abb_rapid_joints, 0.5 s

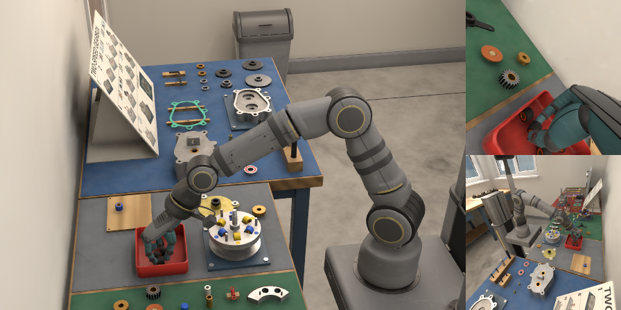R joints 37 22 33 100 -1 26 -19, 562 -31 25, -1 0 -100, 98 18 -1, 6, tips 12 26 105, 13 51 106, 6 38 53. Torso joints 442. Base. Camera 547 993 979, -12 -82 -56, -99 15 -1
MoveAbsJ [36.8,22.5,33.4,100.0,-1.3,25.9,-18.6], vmax, fine, tool0;
g_MoveTo 6.1;
Set_thumb [12.1,25.8,104.6];
Set_index [13.3,51.1,105.6];
Set_middle [5.8,38.0,52.8];
Set_torso [441.6];
Set_base [0.0,0.0,0.0];

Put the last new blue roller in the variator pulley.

g_MoveTo 17.5;
Set_thumb [13.1,19.2,104.6];
Set_index [13.2,59.9,105.5];
Set_middle [5.3,37.6,58.4];
Set_base [-0.1,0.1,0.0];
